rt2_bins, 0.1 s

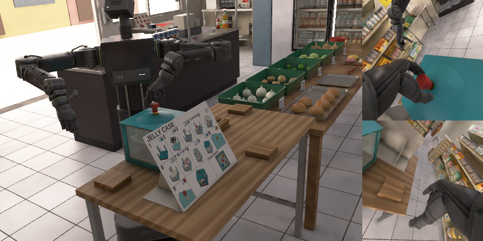R 574 -259 227, 0 0 -100, 90 43 0, 46, tips 12 -1 104, 13 79 106, 5 36 62, -8 33 55, -18 33 50. L 451 92 266, 0 0 -100, -25 97 0, 51, tips 12 -11 105, 19 -73 105, 4 -75 106, -8 -34 55, -18 -33 50. Base. Camera 1929 6 763, -92 12 -37, 16 98 -8

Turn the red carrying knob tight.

0 127 128 128 128 128 128 109 128 128 128 128 128 128 128 128 128 128 128 128 128 128 128 131 117 128 128 128 133 111 128 128 128 128 129 128 128 128 128 128 128 128 128 128 128 128 128 128
